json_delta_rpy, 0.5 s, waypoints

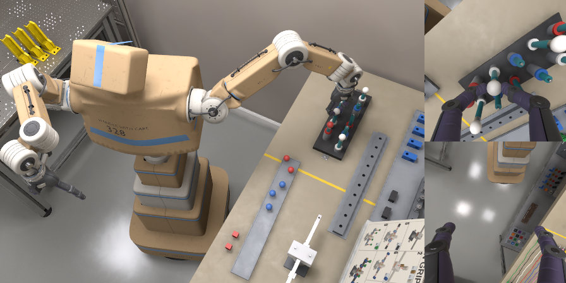R 387 -131 1257, 0 0 -100, 0 100 0, 126, tips 0 -74 146, 0 74 147. L -157 709 985, 1 0 -100, -58 81 0, 18, tips 0 16 145, 0 -19 146. Base. Camera 778 477 2365, -48 -14 -87, -14 99 -8

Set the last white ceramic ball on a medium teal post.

{"right": {"position": {"x": 0.0, "y": -0.2, "z": 0.0}, "rotation": {"roll": -0.1, "pitch": 0.0, "yaw": 0.0}, "index": {"index_x": 0.0, "index_y": -0.1, "index_z": 0.0}}, "left": {"position": {"x": -0.9, "y": 0.4, "z": -10.3}, "rotation": {"roll": 0.1, "pitch": 0.0, "yaw": 0.0}, "grip": 0.02, "thumb": {"thumb_x": 0.0, "thumb_y": -20.1, "thumb_z": -9.5}, "index": {"index_x": 0.0, "index_y": 29.8, "index_z": -14.3}}}
